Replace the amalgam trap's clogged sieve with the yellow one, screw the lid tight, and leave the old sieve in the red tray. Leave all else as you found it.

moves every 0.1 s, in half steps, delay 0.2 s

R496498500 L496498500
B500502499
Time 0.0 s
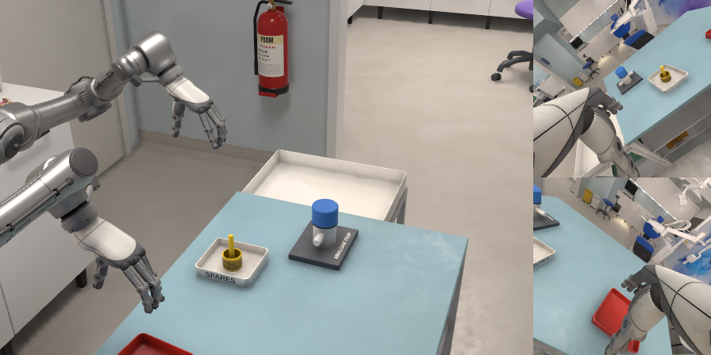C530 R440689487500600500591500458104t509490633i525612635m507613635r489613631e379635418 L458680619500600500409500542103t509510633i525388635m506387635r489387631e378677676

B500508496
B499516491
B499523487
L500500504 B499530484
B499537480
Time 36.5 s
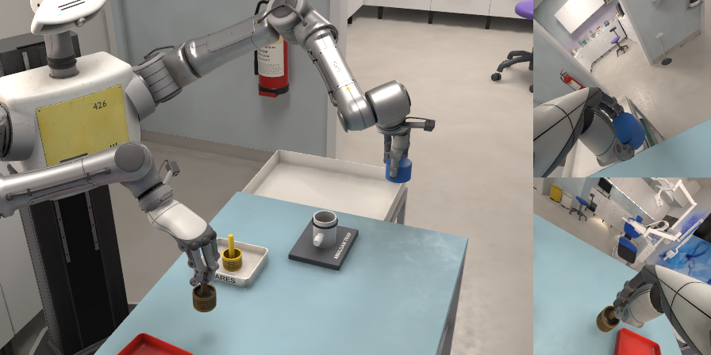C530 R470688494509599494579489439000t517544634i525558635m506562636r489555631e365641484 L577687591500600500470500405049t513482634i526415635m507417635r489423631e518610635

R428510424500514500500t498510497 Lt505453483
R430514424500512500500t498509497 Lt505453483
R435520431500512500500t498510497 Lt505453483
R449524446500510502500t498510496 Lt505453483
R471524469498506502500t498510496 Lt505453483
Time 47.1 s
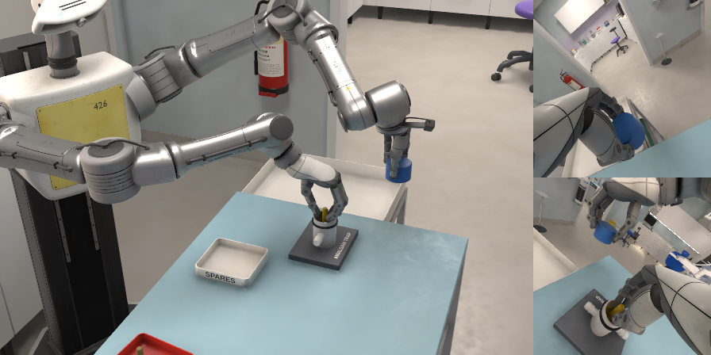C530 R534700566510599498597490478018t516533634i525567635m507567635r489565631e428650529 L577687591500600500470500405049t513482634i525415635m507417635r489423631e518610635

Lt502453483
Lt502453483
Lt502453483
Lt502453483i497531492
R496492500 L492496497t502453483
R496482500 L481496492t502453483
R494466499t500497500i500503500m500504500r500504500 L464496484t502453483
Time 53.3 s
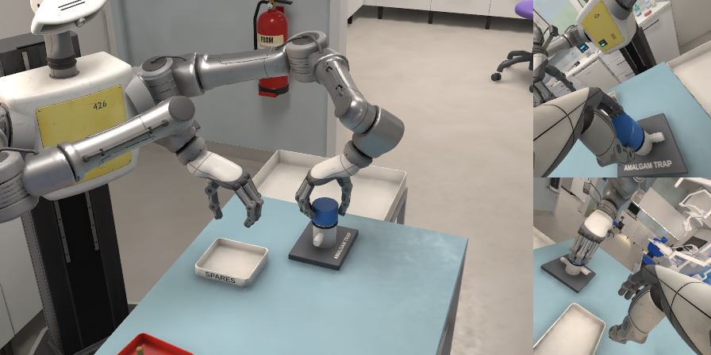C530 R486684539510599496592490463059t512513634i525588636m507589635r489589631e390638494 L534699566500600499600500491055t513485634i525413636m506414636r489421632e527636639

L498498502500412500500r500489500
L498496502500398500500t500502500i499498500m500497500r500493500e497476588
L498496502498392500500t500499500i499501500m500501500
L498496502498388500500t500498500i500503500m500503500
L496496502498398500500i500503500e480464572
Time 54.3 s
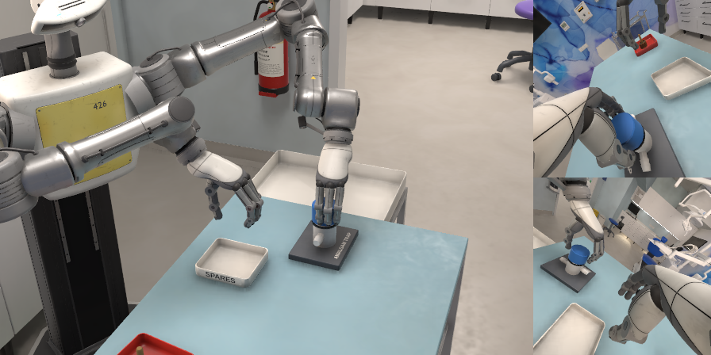C530 R486684539510599497592490463059t512513634i525588636m507589635r489589631e390638494 L535700567500600501511499599064t512489634i525409636m507409636r489409632e522622672

L494498501498428500500e508524505
L496498500498416498500
L496498498498404498500
L496496498498396498500e513500435
L496498498500392500500
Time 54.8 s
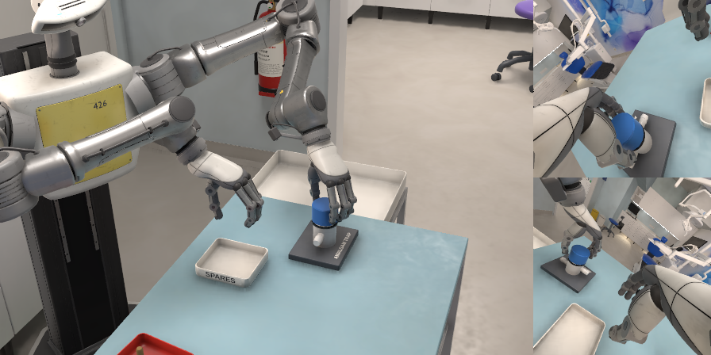C530 R486684539510599496592490463059t512513634i525588636m507589635r489589631e390638494 L534700567499600501441499581064t512489634i525409636m507409636r489409632e522623674

L496498498502390500500e506482392
L496498500502390498500
L496496500502392498500e491482382
L496498502504390500500
L496496502504390500500
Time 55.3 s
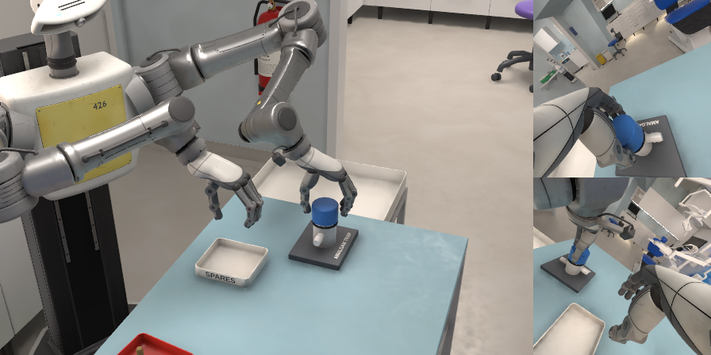C530 R486684539510599497592490463059t512513634i525588636m507589635r489589631e390638494 L535699566500600498400500502064t512489634i525409636m507409636r489409632e524621652

L494498499504396500500e480496407
L494498499504416500500e474482423
L494496499502434500500e471472436
L492498501502444502500t500499500m500502500r500501500e453448431
L494496501502460502500t501496500i500504500m500505500r500504500e445442434
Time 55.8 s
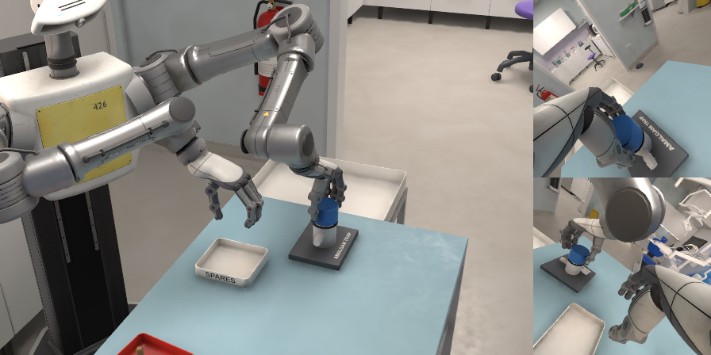C530 R486684539510599497592490463059t512513634i525588636m507589635r489589631e390638494 L535700566500600499446500416064t512489634i525409636m507409636r489409632e519617628

L498492498500476498500t501492500i500508500m500508499r500508500e457460453
Lt502490500i500510500m500510499r500510500e479486474
L498498502500498500500t500499500i500511500m500501500r500510500
L498498502t501487499i499507499m500504499r500503500
Lt503467493i498515497m500509498
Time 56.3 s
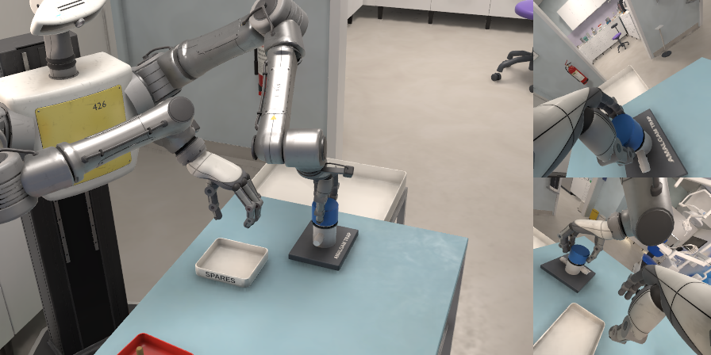C530 R486684539510599497592490463059t512513634i525588636m507589635r489589631e390638494 L534699566501600500470500405054t513485634i525414636m507414636r489416632e509606617

L496498500500502500500t505451484i498524494m500514496
L498498502500532500500t505452484i498525494
L500498502500568500500t505452483i498529492m499518495r500502500
L500498504500592500500t505453483r500503500e511486545
L500498504500604500500t505452483e527502571
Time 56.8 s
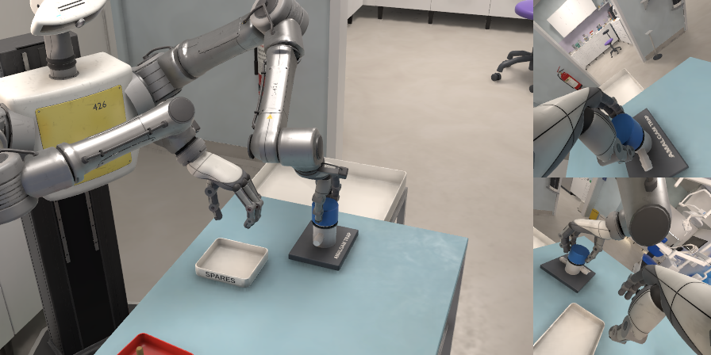C530 R486684539510599497592490463059t512513634i525588636m507589635r489589631e390638494 L534699566500600500454500411051t513483634i525416636m507415636r489420632e509605618

L500498502500610500500t505452482m500518495e540522595
L500500502498610500500t505452482e546542612
L500498502498610500500t505452482
L500498502498610500500t505452483
L500498500498610500500t505452483
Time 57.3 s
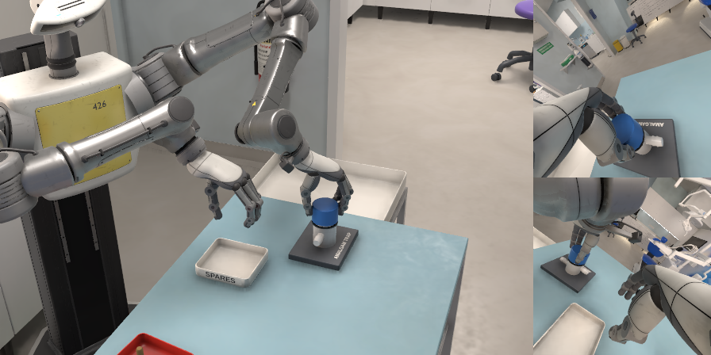C530 R486684539510599497592489463059t512513634i525588636m507589635r489589631e390638494 L534700566499600501402500479051t513483634i526416636m506415636r489423632e517607640

L498498500498610500500t505452483
L498498502498608500500t505452483
L498498502498602502500t505452483
L498498502498590502500t505452483
L498498500498574500500t505452483
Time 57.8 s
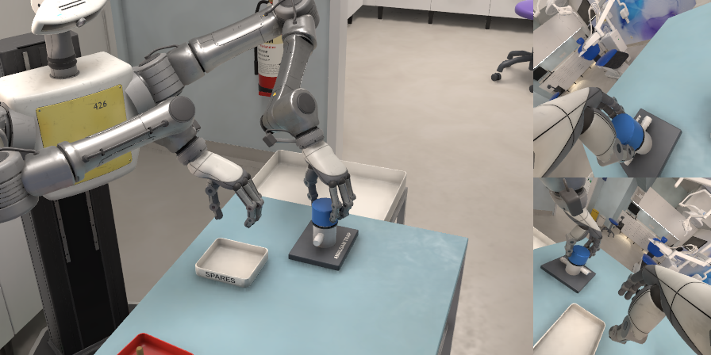C530 R486684539510599496592490463059t512513634i525588636m507589635r489589631e390638494 L534700566500600501440499580051t513483634i526416635m506415636r489423632e521616669

L500498500498564500500t505452483
L500498500498560500500t505452483e506504485
L500498500500562500500t505452483e519538488
L498498500500566500500t505452483e526556485
L498498500500570500500t505452482e527562477
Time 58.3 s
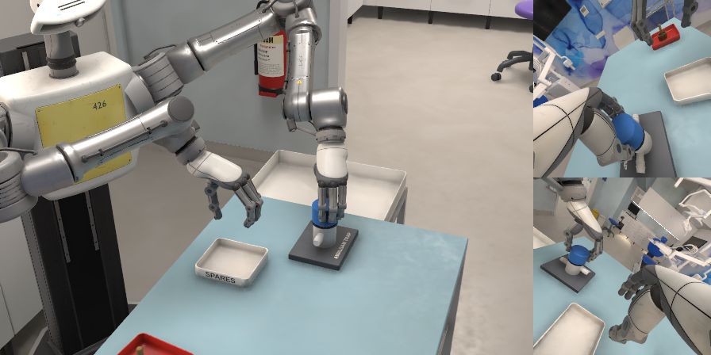C530 R486684539510599497592489463059t512513634i525588636m507589635r489589631e390638494 L534700566500600500497500600051t513483634i526416636m506415636r489423632e519615672

L498498500500584500500t505452482
L496498500500600500500t505452483
L496498500500608500500t505453483
L496498500502610500500t504459487i497525494m500515496e516538391
L496498500502604500500t501482497i498511499m500507499
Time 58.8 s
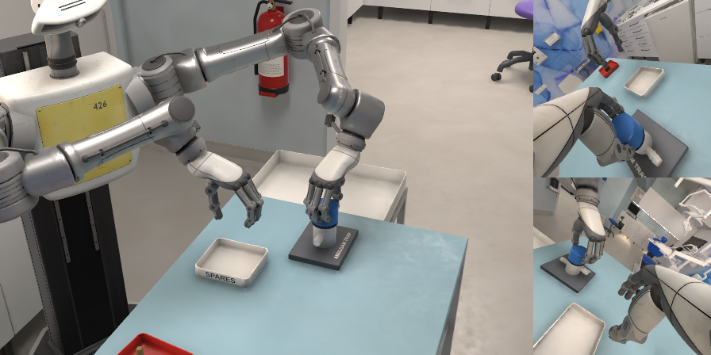C530 R486684539510599496592490463059t512513634i525588636m507589635r489589631e390638494 L535700566501600499574500568051t513482634i526416635m506415636r489423632e526629663

L496498500502596500500t500501500i500499500m500500501e499524399
L496498502502568500500m500499500r500499500
L498498502504534498500r500498500
L498498504502514498500t500499500i500499500m500499499
L498496502502502498500t500501500i500498500m500497500r500497500
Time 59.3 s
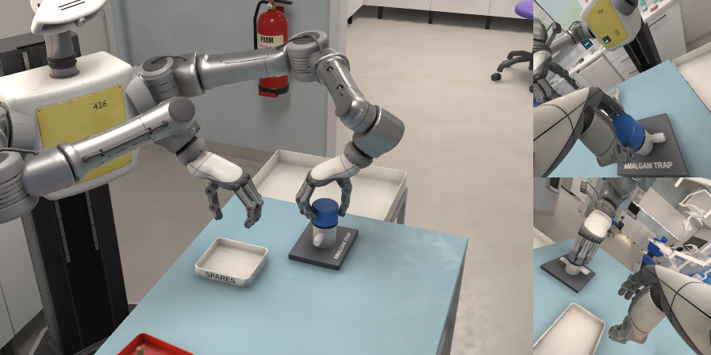C530 R486684539510599497592490463059t512513634i525588636m507589635r489589631e390638494 L534700566499600499600501494055t513486634i526414636m506414636r489422632e528636641

L498498502502482498500t499504500i500494500m500494500r500493500
L498498500500460500500t499507499i499493500m500492500r500488500
L498498502500432500500t499504500i499496500m500496500e502490555
L498496504500408500500t500501500
L498496504500396500500i500502500m500502500e494474590
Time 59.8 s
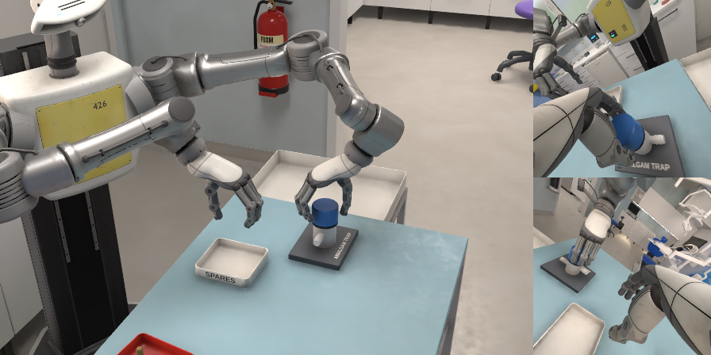C530 R486684539510599497592490463059t512513634i525588636m507589635r489589631e390638494 L534700566500600500600500506065t512489634i526408636m506408636r489414632e528636643

L498496502498392500500t500498500m500503500
L496496502498396500500e481464580
L498498502498400500500
L498498500498410498500e479458544
L496496500498422498500
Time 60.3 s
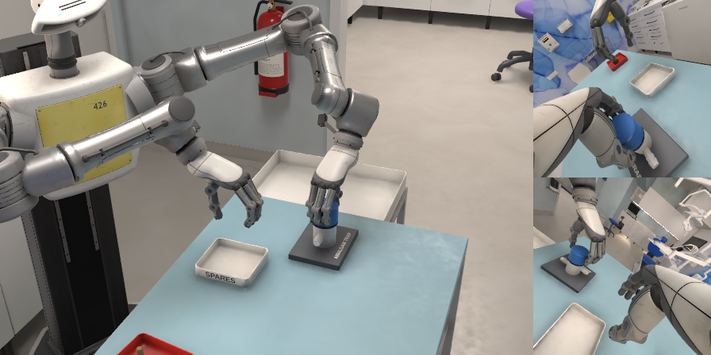C530 R486684539510599497592490463059t512513634i525588636m507589635r489589631e390638494 L535700567500600501546499589064t512489634i525409636m506409636r489408632e525628666

L494496501498430500500
L494498501496430500500e493492511
L494498499498430498500
L494498499498428498500
L496498500498418500500
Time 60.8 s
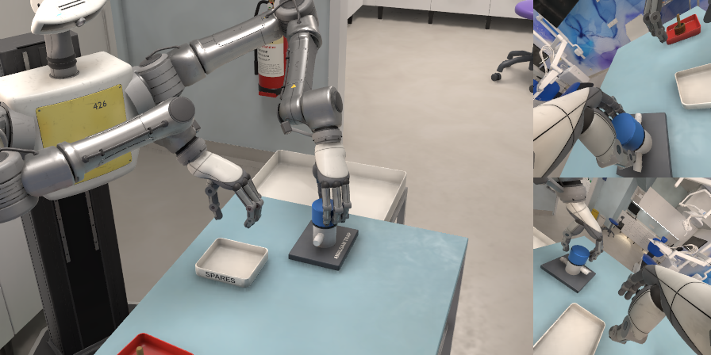C530 R486684539510599497592490463059t512513634i525588636m507589635r489589631e390638494 L535700567500600501482499598064t512489634i525409636m506409636r489408632e521620675

L496498500498404500500e512500449
L496498498500396498500
L496498498500394498500
L496498500502394500500e501482394
L498498502502394500500
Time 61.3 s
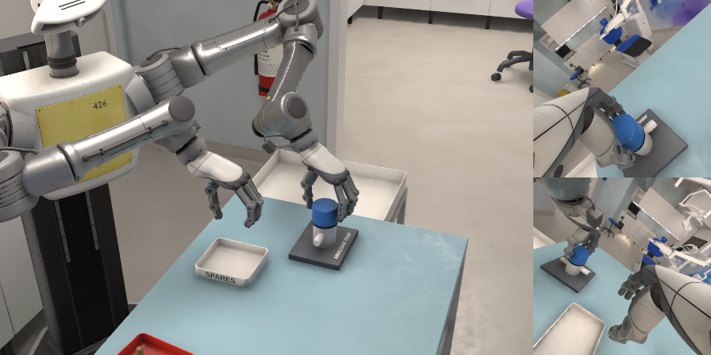C530 R486684539510599496592490463059t512513634i525588636m507589635r489589631e390638494 L534700566500600499410500544064t512489634i525409636m506409636r489408632e523621665

L498498500504394498500e488482386
L496498500504394500500
L494496499504408500500
L494498501504430500500m500501500
L494498501502452500500t501496500i499503500m500504500r500504500e489500455
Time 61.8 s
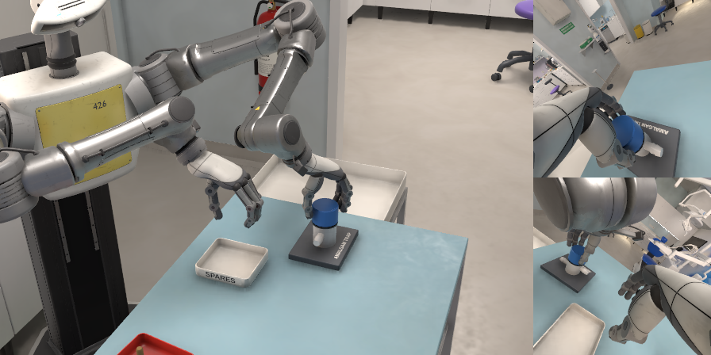C530 R486684539510599497592490463059t512513634i525588636m507589635r489589631e390638494 L535700566500600499414499448064t512489634i525409636m506409636r489408632e522617639

L496498502502472500500t501493501i499507500m500508500r500507500
L496498502502488500500t502490501i500510500m500510500r500510500
Lt500501500i500511500m500506500r500510500
Lt500491498i500504499m500503498r500505500
L496498500500500500500t502472494i499513497m500508497
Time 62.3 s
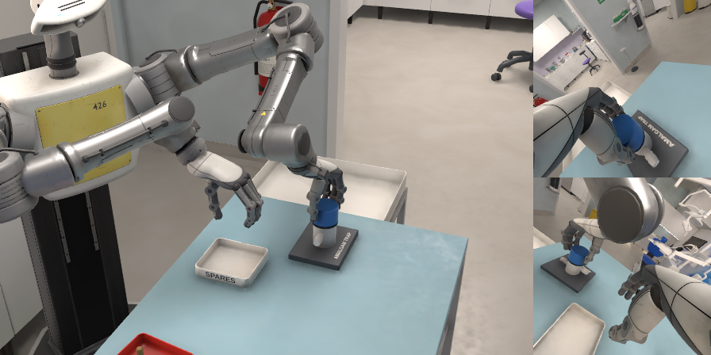C530 R486684539510599497592490463059t512513634i525588636m507589635r489589631e390638494 L534700566500600500435500424054t513486635i525415636m506415636r489417632e520617629

Lt505454486i498522494m500512496
L498498500500516500500t505453485i498525494m500514496
L498498502500544500500t505452484i497528493m500518496r500501500
L500498502500570500500t505453484r500503500
L500500502500590500500t505453484e515504568
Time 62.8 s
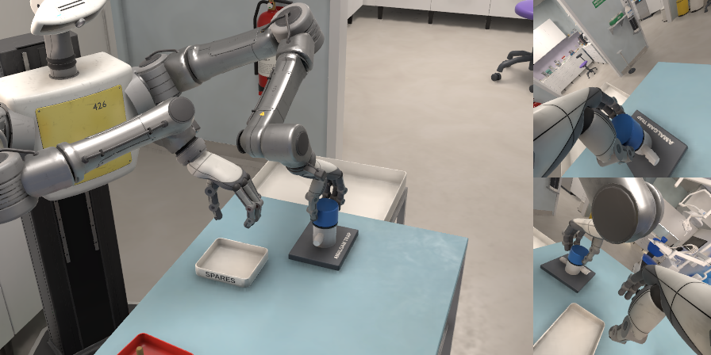C530 R486684539510599497592490463059t512513634i525588636m507589635r489589631e390638494 L534700566500600500432500427051t513483634i526416635m506415635r489420632e520617630

L498502502498600500500t505452483
L498502502498602500500t505452483e512514592
L500502502500602500500t505452483m500518495
L498504502500602500500t505452484
L498504502498604502500t505452483e498520594
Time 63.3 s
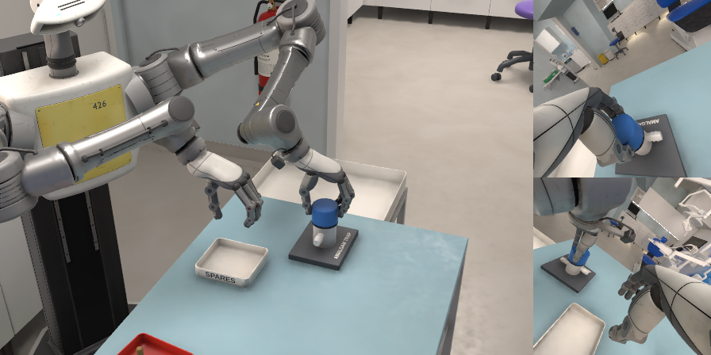C530 R486684539510599497592489463059t512513634i525588636m507589635r489589631e390638494 L534700566500600500400500501050t513483634i525416635m506416636r489423632e523618650

L498504502498604502500t505453484
L498506502498598500500t505452483
L498506502500590500500t505453484
L498506502500584502500t505453484e491482505
L500506502500576502500t505453484
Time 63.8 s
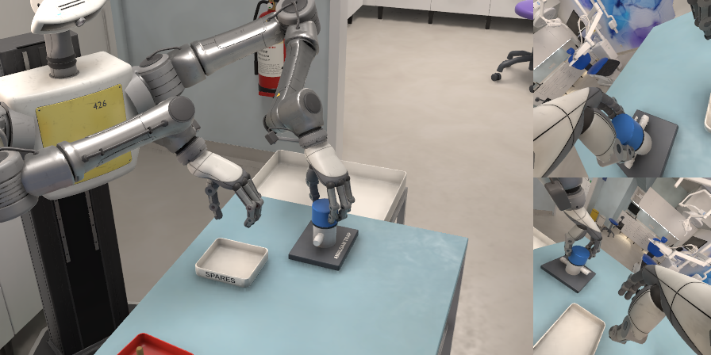C530 R486684539510599496592490463059t512513634i525588636m507589635r489589631e390638494 L534700566501600500443500582050t513483634i525416635m506416636r489423632e522622673

L500508502500566500500t505453484
L500508500500564500500t505453484e512520479
L500508500502572500500t505453484e524554478
L500508500502578502500t505453484e529568469
L500508500500582502500t505453484e525554452
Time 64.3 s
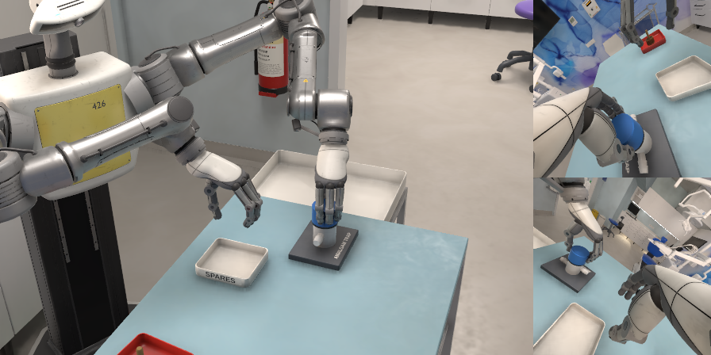C530 R486684539510599496592489463059t512513634i525588636m507589635r489589631e390638494 L534701566501600500516500599050t513483634i525416635m506416636r489423632e521620672

L498508500500580502500t505453484
L498508500502572502500t504453484i497529493
L498508500502562502500t504453484
L498508500502550500500t504453484
L498508500502538500500t504453484m501518495
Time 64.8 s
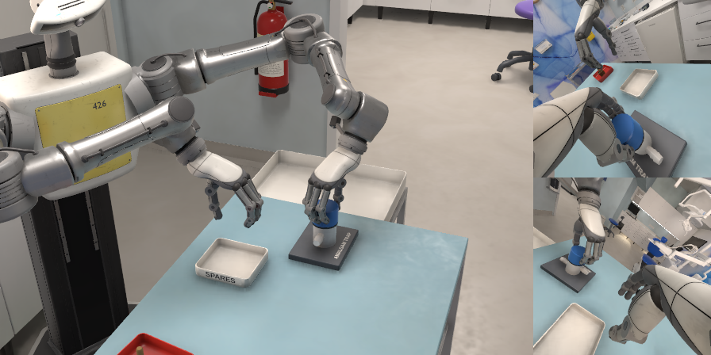C530 R486684539510599496592489463059t512513634i525588636m507589635r489589631e390638494 L534701566500600499573500568050t513483634i525416635m506416636r489423632e527632662

L498508500502530500500t504453484
L498508500500528500500t504453484e502508464
L498508500500528500500t504453484
L498508500502528500500t504453484
L496508500502530500500t504453484
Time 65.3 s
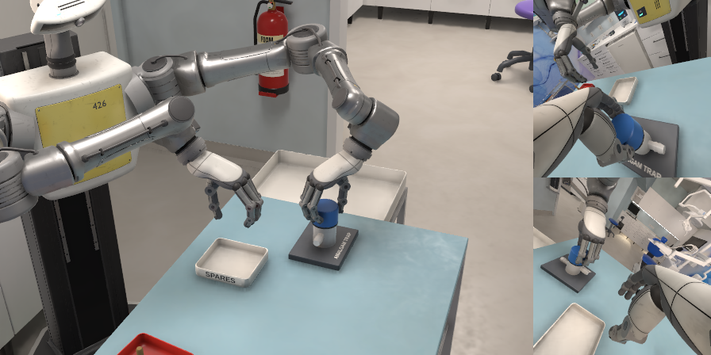C530 R486684539510599496592489463059t512513634i525588636m507589635r489589631e390638494 L534701566500600499592500538050t513483634i525416635m506416636r489423632e528636652

L498508500502530500500t504453484
L498508500500530500500t504453484
L496508500500530500500t504453484
L496508500502530500500t504453484
L498508502502530498500t504453483
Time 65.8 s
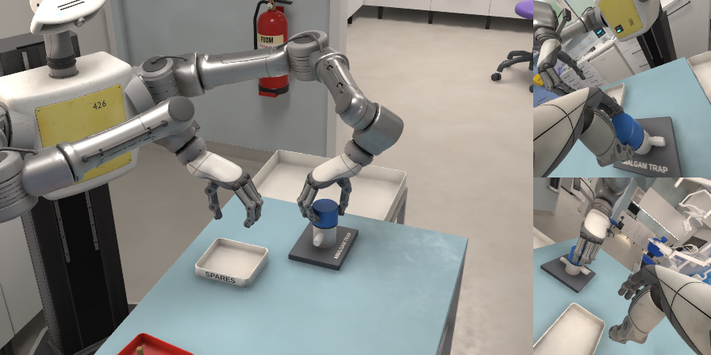C530 R486684539510599496592489463059t512513634i525588636m507589635r489589631e390638494 L534701566500600499599500511051t513483634i524416635m506416636r489423632e528638645

L498506504500528498500t504453483e497506470
L497506506500520498500t504454484i499530492m501516496
L498498502500500500500t504454484
Lt503454484
Lt503454484
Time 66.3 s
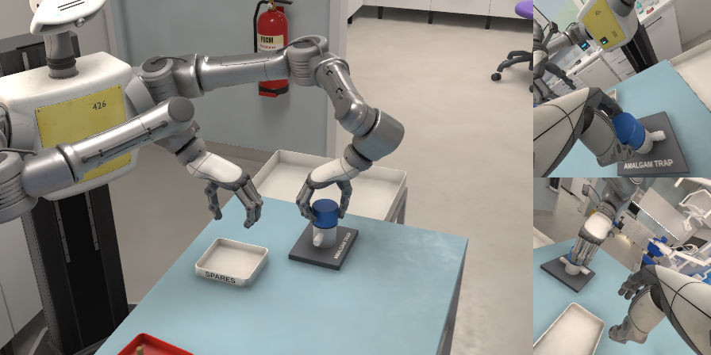C530 R486684539510599497592490463059t512513634i525588636m507589635r489589631e390638494 L534701565500600499600500494049t513482634i523415635m505418635r489423632e528638640

Lt503454484
Lt503454484
Lt503455486i499529493m501515496
Lt501478496i499514498m500507499
L498498504t500501500i499500500m500501500
Li500499500m500499500r500499500
hold
Lt500500499i501500500m500499500r500498500
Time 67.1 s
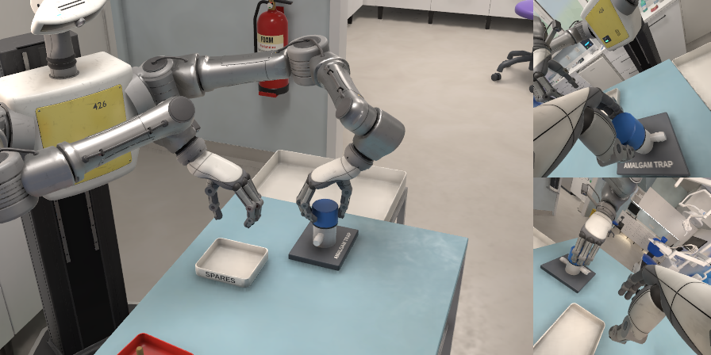C530 R486684539510599497592490463059t512513634i525588636m507589635r489589631e390638494 L534701565499600499600501496051t513484634i524414635m505417636r489423632e528638640

L498496502t500501500i500499500r500498500
L498488502t499504500i500495500m500496500r500494500
L496478502t499507500i500491500m501491499r500488500
L496458502t499508500i500490500m501488499r500485500
L496436504t499508500i500490500m501490500r500486499
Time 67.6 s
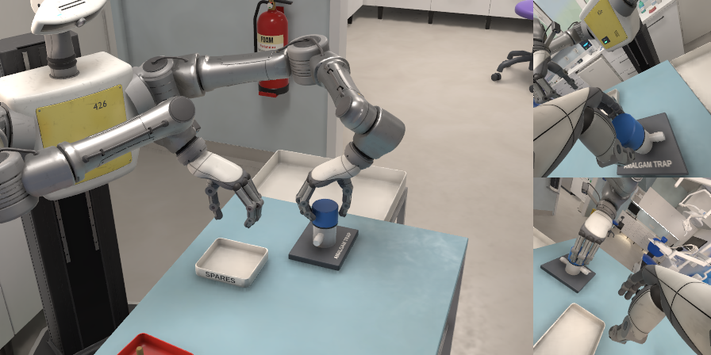C530 R486684539510599497592490463059t512513634i525588636m507589635r489589631e390638494 L535699566499600499600500495060t512487634i524409636m506412636r489418632e528638640

L494424519500494500500t499508500i501491500m500492500r500489499
L494424542500484500500i501495500m500496500e495462544
L494434560500480498500i500499500m500499500
L493450568502478498500i500502500
L492468555502480500500i500503500
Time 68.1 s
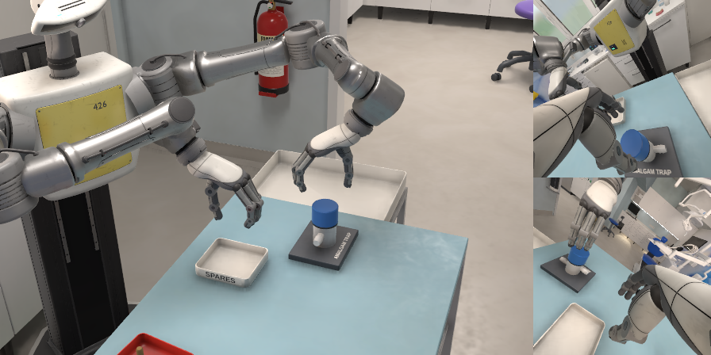C530 R486684539510599497592490463059t512513634i525588636m507589635r489589631e390638494 L534684570500600499600500501084t511498634i525396636m506399635r489400631e527631647

L494480538502486502500
L496488520t500499500
L497494506500498500500
hold
hold
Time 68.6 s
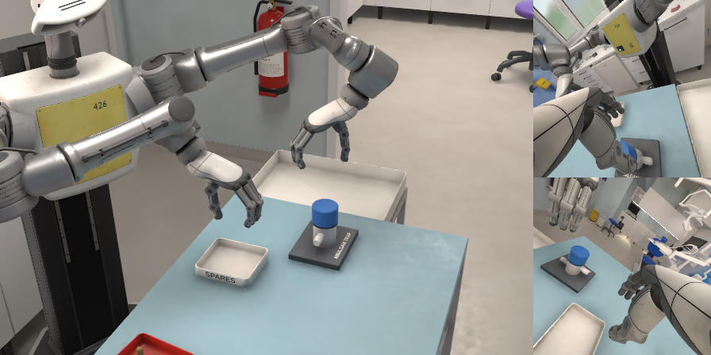C530 R486684539510599497592490463059t512513634i525588636m507589635r489589631e390638494 L533676583500600500599500515083t511499634i525399636m507399635r489399631e525626662

hold
hold
hold
hold
hold
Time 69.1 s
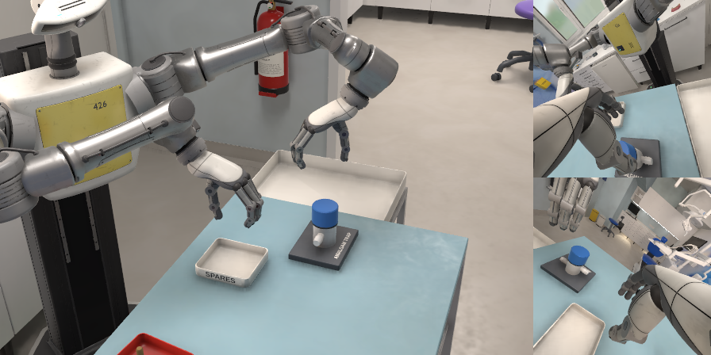C530 R486684539510599497592490463059t512513634i525588636m507589635r489589631e390638494 L533676583501600500599500516083t511499634i525399636m507399635r489399631e525626663

hold
hold
hold
hold
hold
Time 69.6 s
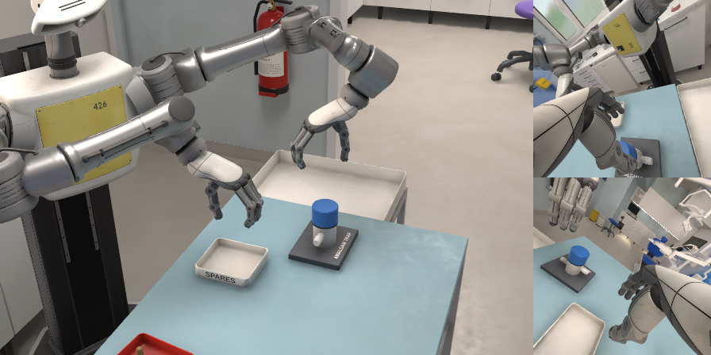C530 R486684539510599497592490463059t512513634i525588636m507589635r489589631e390638494 L533676583500600500599500516083t511499634i525399636m507399635r489399631e525626663

done
